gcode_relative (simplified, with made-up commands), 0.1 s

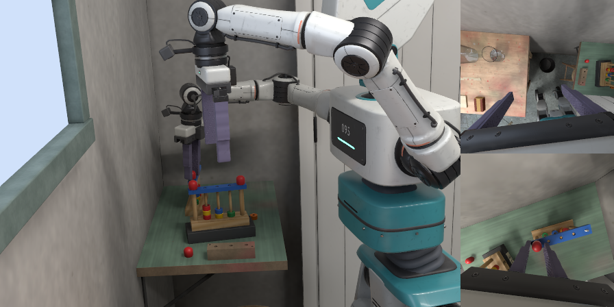R 443 -558 140, 5 -4 -100, -64 -77 0, 35. L 474 121 415, 0 0 -100, 0 -100 0, 128. Base. Camera 674 1291 750, -18 -94 -28, -98 21 -6

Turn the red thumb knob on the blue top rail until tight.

T1 G91 G1 X0.1 Y-0.1 Z0.0 A0.5 B0.6 C3.7 S34.7
